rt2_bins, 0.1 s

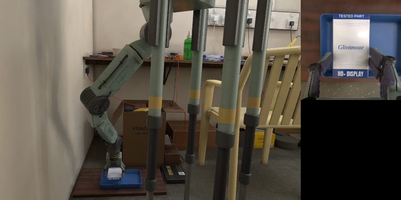R 564 -98 88, 22 -23 -95, -71 -71 1, 83. Camera -339 730 764, 61 -77 -18, -78 -62 3

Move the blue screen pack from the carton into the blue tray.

0 129 130 119 128 128 128 97
